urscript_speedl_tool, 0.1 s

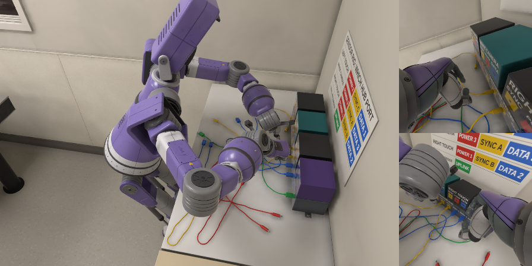R 256 853 763, -1 94 34, 99 -4 13, 12, tips 17 28 107, 17 66 108, 7 43 74, -10 40 66. L 321 941 956, 29 96 -2, -7 0 -100, 8, tips 17 -31 106, 18 -63 108, 6 -43 74, -10 -40 66. Base. Camera 1041, -2 69 72, 100 3 0

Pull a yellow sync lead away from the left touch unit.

speedl(in_tool([0.000, 0.000, 0.000, 0.00, 0.00, 0.00]), a=5) # right
rq_move(224) # right
set_thumb([0.000, 0.000, 0.000]) # right
set_index([0.000, 0.000, 0.000]) # right
set_middle([0.000, 0.000, 0.000]) # right
set_ring([0.000, 0.000, 0.000]) # right
speedl(in_tool([0.000, 0.000, 0.000, 0.00, 0.00, 0.00]), a=5) # left
rq_move(235) # left
set_thumb([0.000, 0.000, 0.000]) # left
set_index([0.000, 0.000, 0.000]) # left
set_middle([0.000, 0.000, 0.000]) # left
set_ring([0.000, 0.000, 0.000]) # left
set_base([0.000, 0.000, 0.00])
